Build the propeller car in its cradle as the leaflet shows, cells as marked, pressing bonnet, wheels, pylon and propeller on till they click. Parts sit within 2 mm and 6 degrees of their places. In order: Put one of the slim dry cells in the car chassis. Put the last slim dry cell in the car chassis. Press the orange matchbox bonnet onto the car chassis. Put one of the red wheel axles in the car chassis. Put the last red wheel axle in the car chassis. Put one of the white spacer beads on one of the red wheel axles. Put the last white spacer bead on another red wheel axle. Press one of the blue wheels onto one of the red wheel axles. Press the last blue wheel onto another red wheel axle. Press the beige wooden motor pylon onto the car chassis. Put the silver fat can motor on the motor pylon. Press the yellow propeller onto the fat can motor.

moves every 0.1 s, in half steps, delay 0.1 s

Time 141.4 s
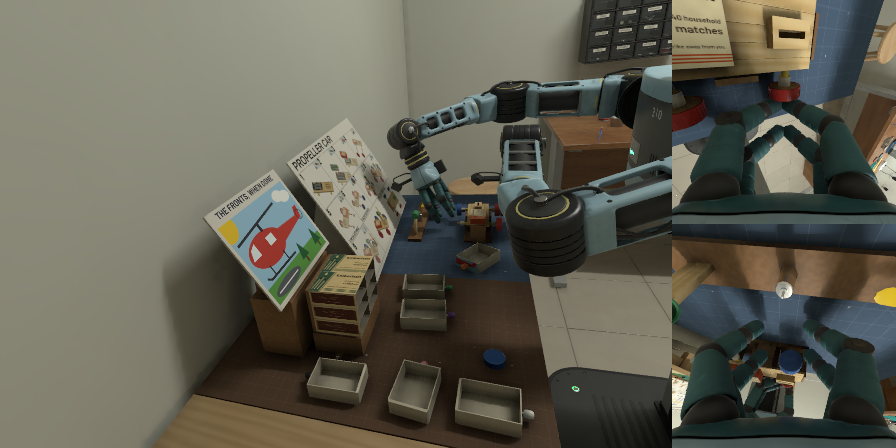C525 R553603481536589472530517594039t519472631i519527631m481530631r481473631e606547519 L590601470516587547528450582000t519504631i519492631m481494631r481506631e561564371

R520500499
R522500495
R518500495
hold
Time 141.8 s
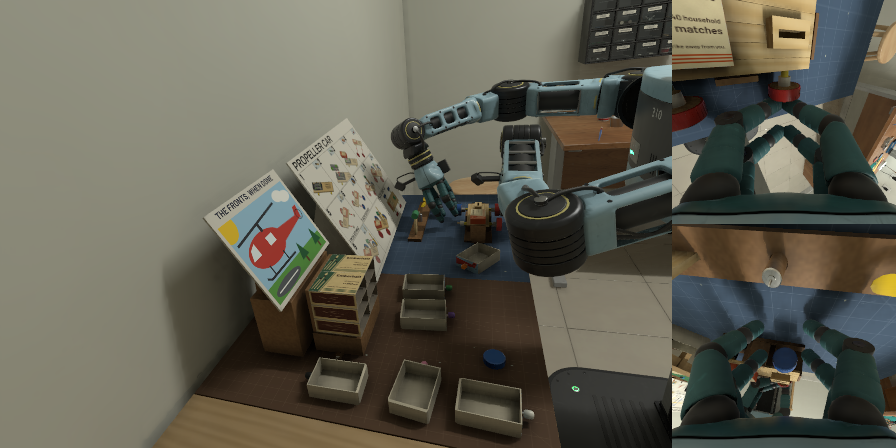C525 R555603482536589472530517594039t519472631i519527631m481528631r481473631e608546522 L590601470516587547528450582000t518504631i519492631m481494631r481506631e561564371

R506498498
hold
Rt500505500i500494500m500495500r500505500 Lt500497499r500494498
hold
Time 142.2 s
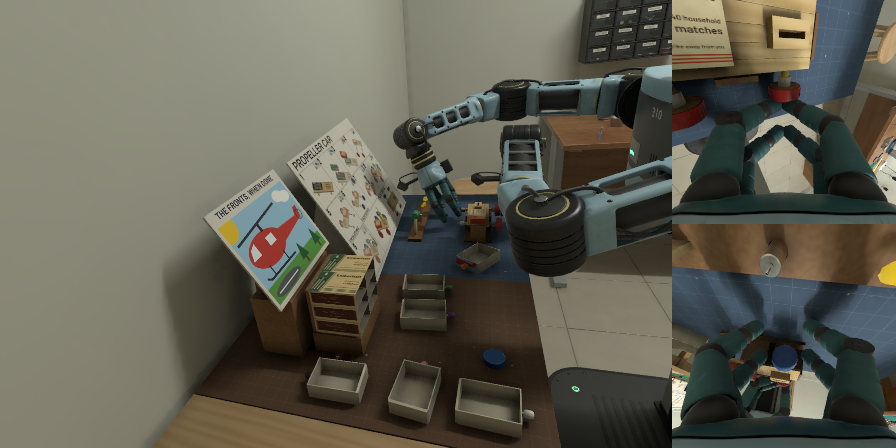C525 R557603482536589472530517594039t519472631i519527631m481528631r481473631e609546523 L590601470516587547528450582000t518504631i519492631m481494631r481506631e561564371

Rt500505500m500494500r500505500
Rt500503499i500496499m500496499r500504499 Li500504498m500505497r500494497
Rt500504499i500494499m500494499r500506499
Ri500494498 Lt500498498r500495497
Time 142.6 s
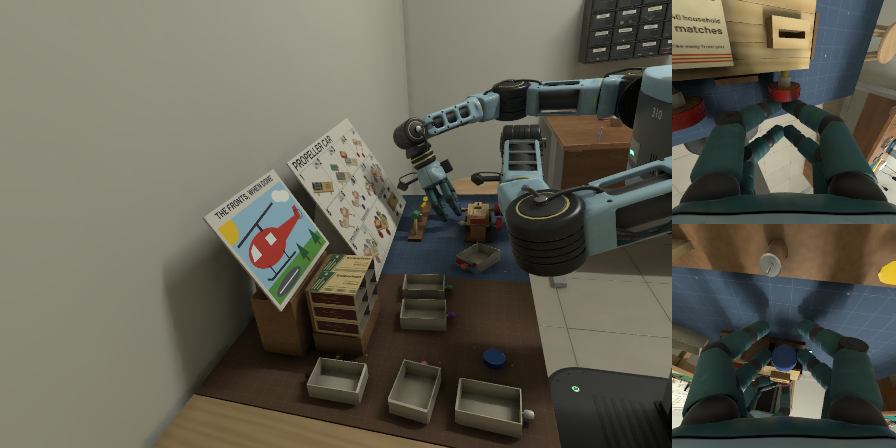C525 R557603482536589472530517594026t519478631i519521631m481522631r481478631e609546523 L590601470516587547528450582000t518504631i519491631m481494631r481506631e561564371

R500500500i500496499m500495499r500505499
R494500502t500499501i500503501m500499500r500501500 Lt500498499m500505498
R492498502
Ri500504501
